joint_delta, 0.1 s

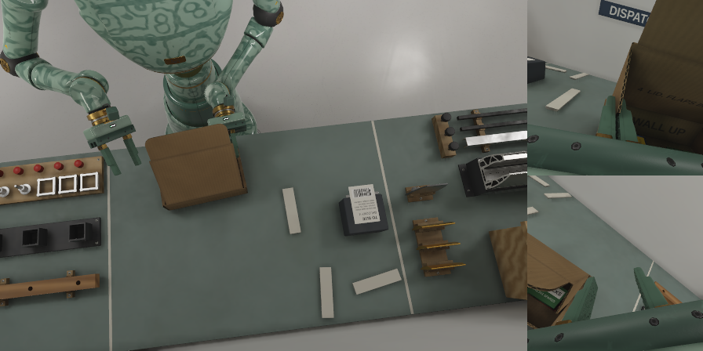R joints 7 38 -36 136 14 -75 24, 433 -165 243, 86 19 -47, 46 -66 60, 54. L joints -6 14 -45 93 -84 -60 127, 412 115 118, 100 7 3, 6 -100 3, 2. Torso joints 435. Base. Camera 757 143 1160, -24 4 -97, 19 98 0

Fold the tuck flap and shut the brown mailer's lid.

R652427462483729245426508 L499499502500504501498498 B500500500
